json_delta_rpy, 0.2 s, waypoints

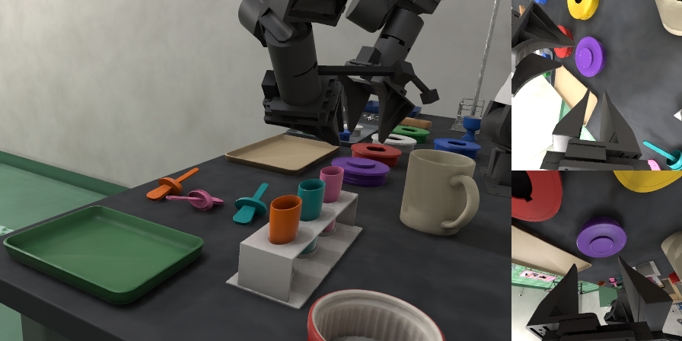R 305 -174 82, 28 36 -89, -82 57 -3, 70. L 333 -45 96, -3 -67 -74, -5 74 -67, 24. Camera 211 605 227, 34 -89 -29, -92 -38 7

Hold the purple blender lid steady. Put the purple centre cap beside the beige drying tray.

{"right": {"position": {"x": -3.4, "y": 8.7, "z": -6.5}, "rotation": {"roll": -3.2, "pitch": 2.7, "yaw": 3.6}}, "left": {"position": {"x": 0.9, "y": -24.7, "z": -12.7}, "rotation": {"roll": -0.3, "pitch": -2.2, "yaw": -8.6}, "grip": 0.32}}
